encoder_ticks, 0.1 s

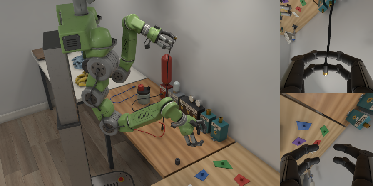R joints 33 -22 33 111 46 -101 -41, 477 -385 193, 64 -12 -76, 60 70 39, 34, tips 18 -25 131, 18 25 131, -18 25 131, -18 -25 131. L joints -31 -5 68 109 128 136 39, 476 -36 542, 78 -45 -43, 50 87 0, 0, tips 18 8 129, 18 -6 130, -18 -13 129, -18 10 128. Torso joints 742. Base. Camera -49 -1303 1061, 22 83 -51, 96 -28 -5
2428,1801,2420,3312,2568,896,1586,34,18,-25,131,18,25,131,-18,25,131,-18,-25,131,1693,1987,2819,3288,3499,3597,2494,0,18,8,129,18,-6,130,-18,-13,129,-18,10,128,742,0,0,2048

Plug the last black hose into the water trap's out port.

2428,1801,2420,3312,2568,896,1586,34,18,-25,131,18,25,130,-18,25,130,-18,-25,130,1690,2013,2847,3263,3487,3608,2482,1,18,-13,112,18,25,101,-18,18,104,-18,-20,104,742,0,0,2048
